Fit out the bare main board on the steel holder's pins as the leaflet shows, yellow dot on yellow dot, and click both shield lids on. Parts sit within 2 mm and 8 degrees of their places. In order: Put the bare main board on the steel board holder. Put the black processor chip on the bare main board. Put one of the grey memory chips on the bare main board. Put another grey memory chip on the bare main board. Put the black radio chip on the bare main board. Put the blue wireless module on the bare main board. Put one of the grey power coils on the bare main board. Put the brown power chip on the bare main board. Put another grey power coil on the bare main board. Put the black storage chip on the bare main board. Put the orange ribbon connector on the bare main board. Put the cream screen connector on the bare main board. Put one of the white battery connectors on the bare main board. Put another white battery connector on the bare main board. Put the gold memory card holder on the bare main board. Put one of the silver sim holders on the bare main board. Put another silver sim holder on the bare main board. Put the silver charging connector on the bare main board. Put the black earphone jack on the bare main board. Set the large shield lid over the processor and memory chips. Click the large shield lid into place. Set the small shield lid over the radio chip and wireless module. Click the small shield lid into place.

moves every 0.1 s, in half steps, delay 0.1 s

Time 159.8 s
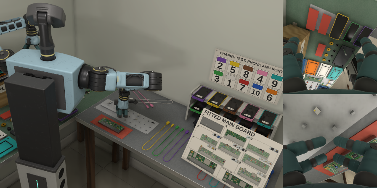C532 R489773619491600497528500404011t519487609i519514609m481513609r481487609e526676565 L349698661500600500597500475112t519566631i519434631m481434631r481566631e293655611

R568506500502456500500
R566506502502454498500
R560506500502454498500
R554504499500456498500
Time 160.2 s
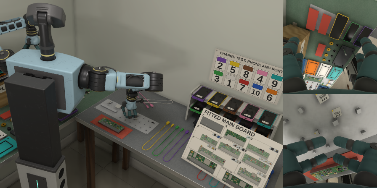C532 R501774619492600496552500415011t519487609i519514609m481513609r481487609e527676562 L349698661500600500597500475112t519566631i519434631m481434631r481566631e293655611

R544504499500462500500e500494504
R534504499500468500500
R522502499500476500500
R514502498500484498500
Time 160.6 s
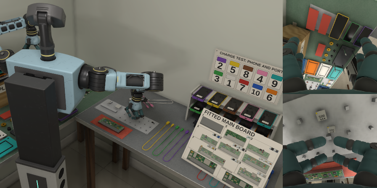C532 R507775619493600494568501427011t519487609i519514609m481513609r481487609e527675563 L349698661500600500597500475112t519566631i519434631m481434631r481566631e293655611

hold
R504500498500496500500
R500498498500498500500
hold
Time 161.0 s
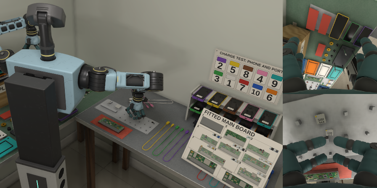C532 R508775619493600493571500429011t519487609i519514609m481513609r481487609e527675563 L349698661500600500597500475112t519566631i519434631m481434631r481566631e293655611

hold
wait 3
R500512498500498500500
R500524498502494500500
R500530498
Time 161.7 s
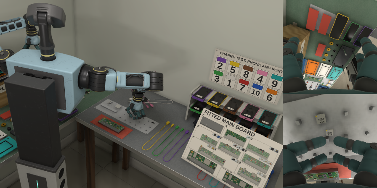C532 R508776619494600493571500430011t519487609i519514609m481513609r481487609e527676563 L349698661500600500597500475112t519566631i519434631m481434631r481566631e293655611

R500524498
R498518498
R498510498
hold
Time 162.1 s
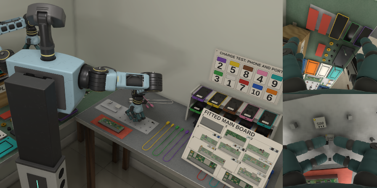C532 R508780619494600494573501432011t519487609i519514609m481513609r481487609e526677565 L349698661500600500597500475112t519566631i519434631m481434631r481566631e293655611

hold
hold
Rt500505500i500495500m500495500r500504500
R500500498
Rr500504500
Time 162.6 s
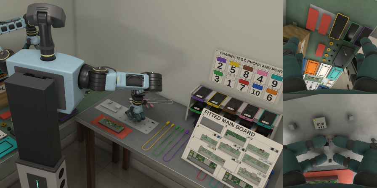C532 R508780619494600494573501431007t519489609i519512609m481511609r481488609e526677565 L349698661500600500597500475112t519566631i519434631m481434631r481566631e293655611

Rt500500501i500500501m500495500r500504500
R500502498m500495501r500504501
Rr500504501
Rt500501499i500499499m500500499r500500499
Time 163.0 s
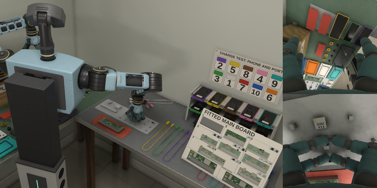C532 R508780619494600494573501431005t519490609i519511609m481506610r481492609e526677565 L349698661500600500597500475112t519566631i519434631m481434631r481566631e293655611

hold
hold
Rr500500499
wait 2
R500494498
R500488498
R492476496
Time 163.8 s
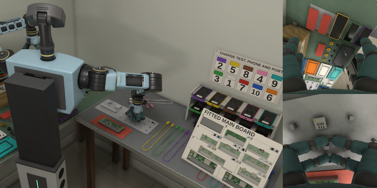C532 R508780619494600494573501431005t519490609i519511609m481507608r481492608e526677564 L349698661500600500597500475112t519566631i519434631m481434631r481566631e293655611

R480468493500498500500
R450464487500494500500
R421468480500492500500
R393472475498490500500
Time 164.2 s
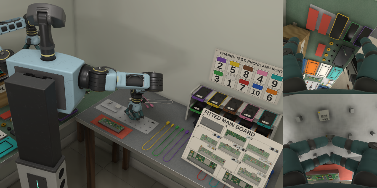C532 R504775618494600494574500433005t519490609i519511609m481507608r481492608e527675563 L349698661500600500597500475112t519566631i519434631m481434631r481566631e293655611

R377476473498490500500
R369482470500490500500e485502540
R365486468500492500500
R367492466500492502500
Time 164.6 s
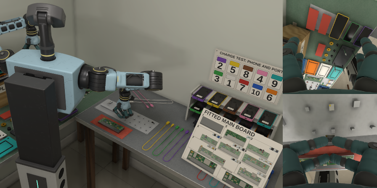C532 R483772614495600494578500437005t519490609i519511609m481507608r481492608e525675568 L349698661500600500597500475112t519566631i519434631m481434631r481566631e293655611

R373494469500492502500
R391498473500492502500
R413500478500492502500
R440502482
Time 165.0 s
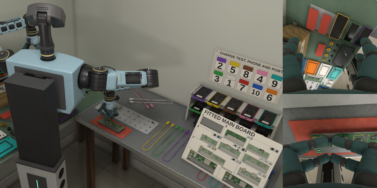C532 R463771609495600494581500441005t519490609i519511609m481507608r481492608e520679577 L349698661500600500597500475112t519566631i519434631m481434631r481566631e293655611

R462504487
R480502493500498500500
hold
hold
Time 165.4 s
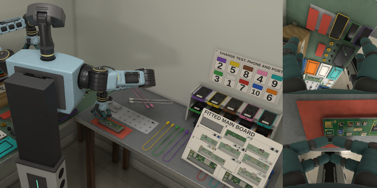C532 R456771608495600493582500442005t519490609i519511609m481507608r481492608e518680580 L349698661500600500597500475112t519566631i519434631m481434631r481566631e293655611

R500500498500500502500
hold
hold
hold
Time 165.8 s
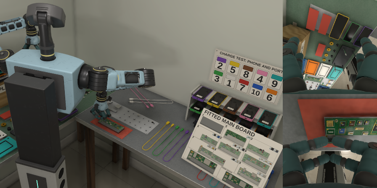C532 R456771608495600493582500443005t519490609i519511609m481507608r481492608e518680580 L349698661500600500597500475112t519566631i519434631m481434631r481566631e293655611

R502510498
R502520498
R502526498
R502524498
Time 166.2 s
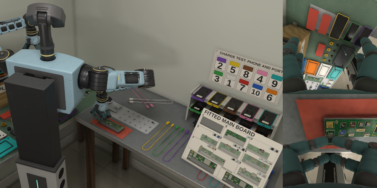C532 R456774608495600493582500443005t519490609i519511609m481507608r481492608e518682580 L349698661500600500597500475112t519566631i519434631m481434631r481566631e293655611

R500518498
R500512498
Ri500499500
Rt500499500i500501500m500501500r500499500
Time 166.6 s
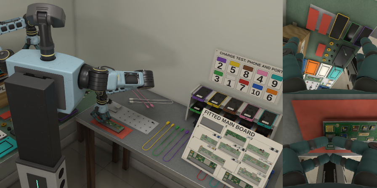C532 R456777608495600493582500443005t519490609i519511609m481507608r481492608e517683580 L349698661500600500597500475112t519566631i519434631m481434631r481566631e293655611

Rt500497500i500503500m500503500r500497500
hold
Rt500499500i500501500m500504500r500497500
hold
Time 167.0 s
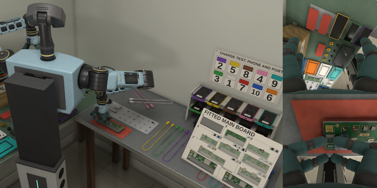C532 R456777608495600493582500443010t519487609i519514609m481510608r481489608e517683580 L349698661500600500597500475112t519566631i519434631m481434631r481566631e293655611

Ri500499500m500503501r500498501
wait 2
R502496498
R502490498t500498500i500501500m500502500r500498500e500490504
R510482500
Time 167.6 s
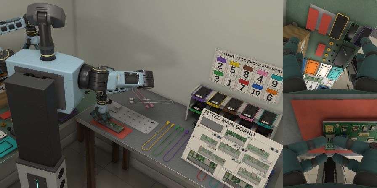C532 R456776608495600493582500443009t519488609i519513609m481512609r481488609e517683580 L349698661500600500597500475112t519566631i519434631m481434631r481566631e293655611

R522480505
R546480513i500501500
R567482520
R591484528
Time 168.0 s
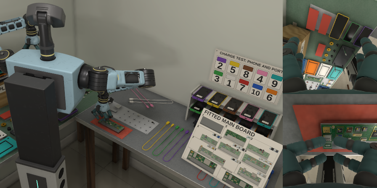C532 R460773609495600493582500443012t519486609i519514609m481514609r481486609e520679577 L349698661500600500597500475112t519566631i519434631m481434631r481566631e293655611

R607488535
R617492537
R621496539500500498500
R621498539
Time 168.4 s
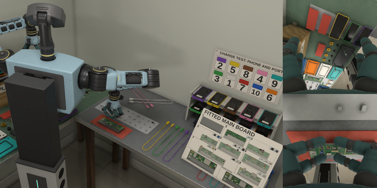C532 R478771615494600493582501443012t519486609i519514609m481514609r481486609e525676569 L349698661500600500597500475112t519566631i519434631m481434631r481566631e293655611

R621500539
R617502537
R609504535
R589504528e498496508
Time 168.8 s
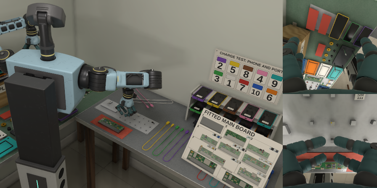C532 R498772622495600493582500443012t519486609i519514609m481514609r481486609e526675566 L349698661500600500597500475112t519566631i519434631m481434631r481566631e293655611

R569504522e496500512
R548504515
R532504509
hold
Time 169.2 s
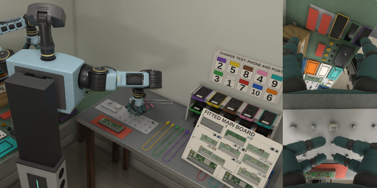C532 R510773626495600493582500443012t519486609i519514609m481514609r481486609e526675568 L349698661500600500597500475112t519566631i519434631m481434631r481566631e293655611

hold
hold
hold
R500510498
R500522498
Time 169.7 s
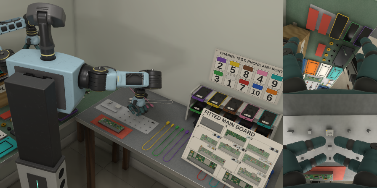C532 R511773626495600493582500443012t519486609i519514609m481514609r481486609e525675568 L349698661500600500597500475112t519566631i519434631m481434631r481566631e293655611

R500528498
R498524498
R498516498
R498510498
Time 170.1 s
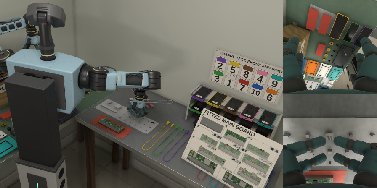C532 R511777626495600493582500443012t519486609i519514609m481514609r481486609e524677569 L349698661500600500597500475112t519566631i519434631m481434631r481566631e293655611

R500504498
R500502498
hold
Rt500505500i500495500m500495500r500505500
hold
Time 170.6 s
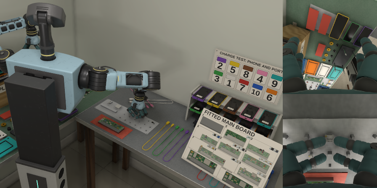C532 R511778626495600493582500443012t519486609i519514609m481514609r481486609e524678569 L349698661500600500597500475112t519566631i519434631m481434631r481566631e293655611

Rt500505500i500495500m500495500r500505500
Rt500499500i500500499m500495500r500505500
Ri500501500m500495500r500505500
Rt500501500i500499500m500497500r500503500
